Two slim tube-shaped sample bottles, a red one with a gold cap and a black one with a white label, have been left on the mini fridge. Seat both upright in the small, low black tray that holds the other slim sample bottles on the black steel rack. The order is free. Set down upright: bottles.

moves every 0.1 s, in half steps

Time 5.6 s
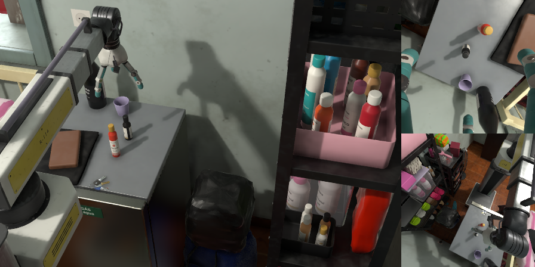C543 R423768600500600501403500525142t500418647i571541647m429541647e416706576

hold
R499500502503506497500t500504500i497498500m503498500
R497500500505516494500t500507500i494497500m506497500
R494498501510526488500t500510500i492495500m508495500
R492496504517538483500t500510500i491495500m509495500
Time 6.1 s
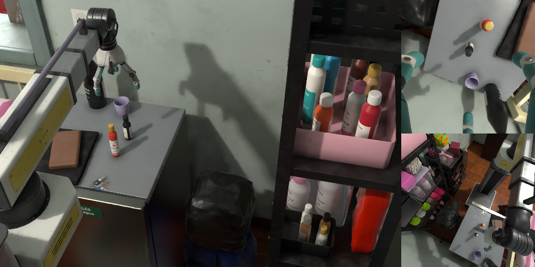C543 R422768600507600505408504538130t500427647i563536647m437536647e413706574

R489494504519544479500t500508500i491495500m509495500
R490490502518546478500t500506500i491495500m509495500
R492488504518546478500t500505500i491495500m509495500
R491484505519546479500t500506500i491495500m509495500
R491484505519546479500t500507500i491495500m509495500
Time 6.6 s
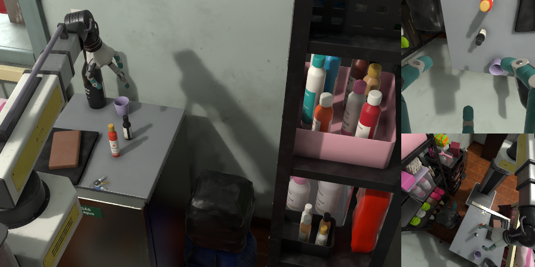C543 R420764602530594514433510574101t500438647i549529647m451529647e399706569

R491482505518546481500t500508500i491494500m509494500
R492480507518546478500t500508500i490494500m509494500
R492476507518546478500t500508500i490494500m510494500
R489474507519546479500t500508500i490494500m510494500
R489474507519546479500t500508500i490494500m510494500
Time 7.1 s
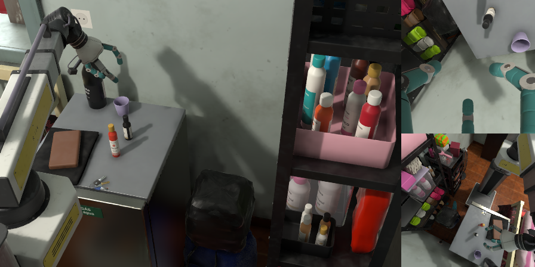C543 R418758603553584511471505596071t500451647i535520647m465520647e386706571

R492474507518548478500t500508500i495497500m506497500
R492472507518548478500t500509499i495497499m505497499
R491472508518546478500t500510500i496498500m504498500
R491470508518546481500t500511500i497498500
R491470508518546481500t500509498i487493496m513493496
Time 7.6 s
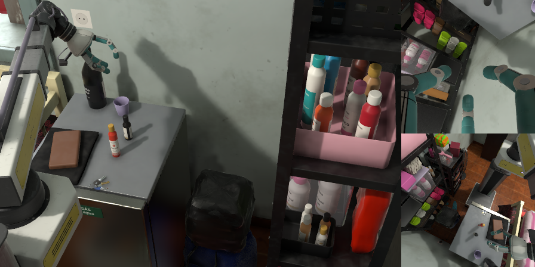C543 R417751605569572498514490599049t500466647i528516647m472516647e376706580

R492470507518546478500t500501500i499500500m501500500
R492474507516542480500t500501500
R495480506513534484500
R496486505509526489500
R497490503506518492500
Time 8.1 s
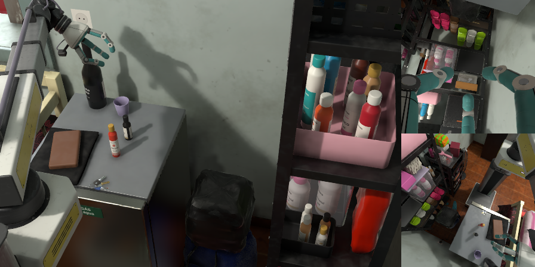C543 R415745606576563482541475588047t500468646i527516647m473516647e370706592

R499494502505512494500
R500496500
hold
hold
hold
R500504500
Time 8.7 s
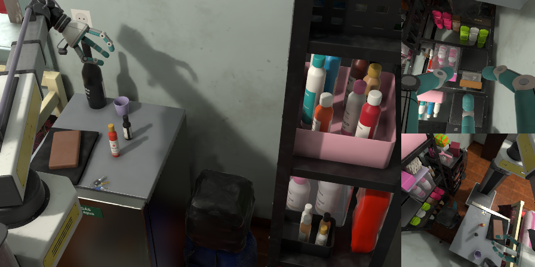C543 R415744606576562481544473586047t500469646i527516647m473516647e370706593

R500510500e500512500
R500520500e500522500
R500530500e500532500
R500540500e500538500
R500550500e503544500
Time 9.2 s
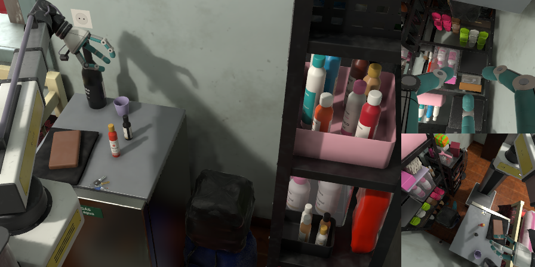C543 R415752606576562481544473586047t500469646i527516647m473516647e370712593

R500558500e504546498
R500558500e504546498
R500552500e503546500
R500552500e500546500
R500552500e500546500
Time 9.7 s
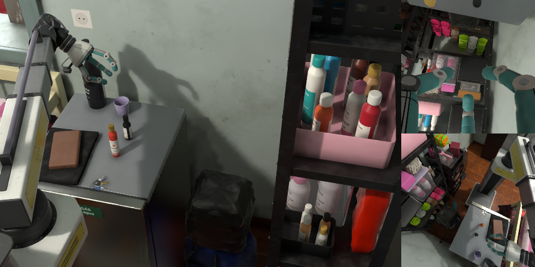C543 R415765606575563481544473586047t500469646i527516647m473516647e370725593

R500550500e500546500
R500550500e500546500
R500554500e503546500
R500554500e503546500
R500552500e501546498
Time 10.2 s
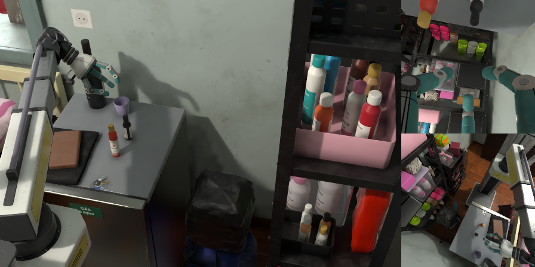C543 R415778606575563481544473586047t500469646i527516647m473516647e370737593

R500550500e500546500
R500552500e501546498
R500550500e500546500
R500550500e500546500
R500552500e501546498
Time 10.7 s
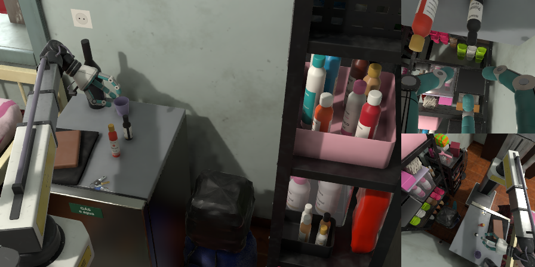C543 R415790606575563481544473586047t500469646i527516647m473516647e370750593

R500552500e501546498
R500550500e501546498
R500548500e500546500
R500542500e497546500
R501534498e497540500
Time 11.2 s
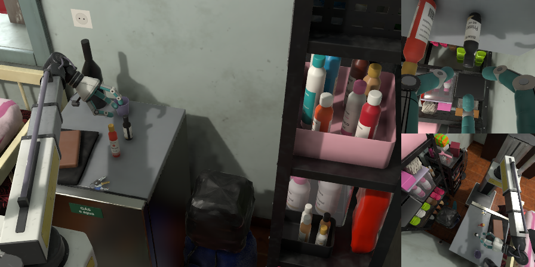C543 R415802606576562481544473586047t500469646i527516647m473516647e370762593

R500522500e500524500
Re500510500
R500502500
hold
hold
hold
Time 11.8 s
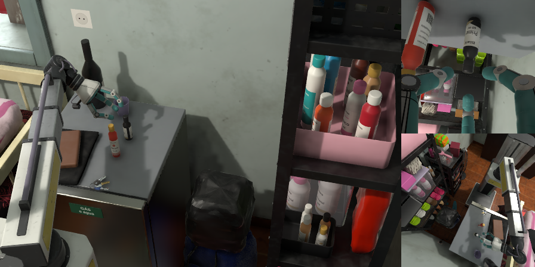C543 R415804606576562481544473586047t500469646i527516647m473516647e370765593

R518506497500504503500
R537512492502508507500
R547522489503512512500
R544528489505512517500t500501500i498499500m502499500
R528528494505508517500t500500501i499499499m501499499
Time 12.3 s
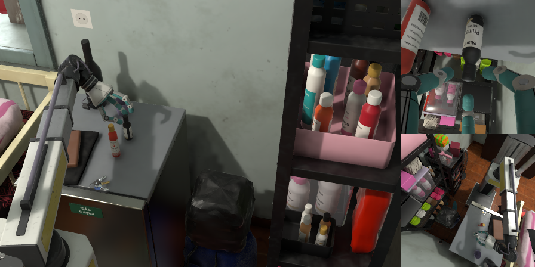C543 R424808604568570477553476581046t500469646i526515647m473516647e381765594

R510524498506502515500t500504499i494497498m506496498
R500518500506500512500t500501500i499499500m501499500
R500512500502500510500t500504500i497498501m503498501
R500506500t500504501i498498501m503499501
Rt500504500i496498500m504498500
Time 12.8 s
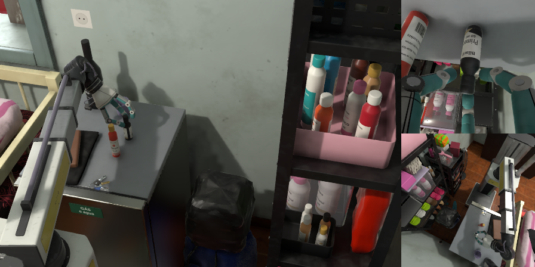C543 R424812604562575478555478580036t500474647i522513647m478513647e385766592

Rt500501499i498499499m502499499
Rt500505498i494497498m506496498
Rt500501500i499499500m501499500
Rt500503501i497498501m503498501
Rt500502501i498499501m502499501
Rt500504500i496498500m504498500
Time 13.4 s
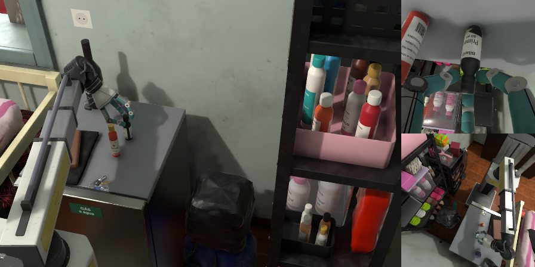C543 R424812604562575478555478580026t500478647i518510647m482510647e385766592

Rt500505500i496498500m505497500
Rt500505500i496498500
Rt500499500i500499500m504498500
Rt500502499i497498498m503499498
Rt500506497i493495496m506496496
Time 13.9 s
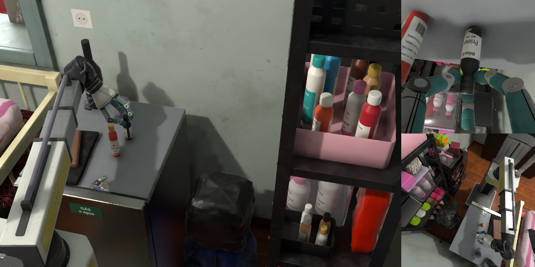C543 R424812604562575478555478580020t500480647i516509647m487508647e385766592

Rt500510496i489494494m509495495
Rm508495496
Rt500508497i490493495m506496497
Ri491492495
Ri491491495
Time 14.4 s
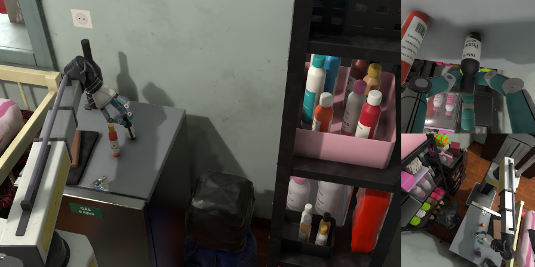C543 R424812604562575478555478580016t500482646i514510646m489507645e385766592

hold
hold
R500496500
R500488500e501486498
R500474500i492491495e501472498
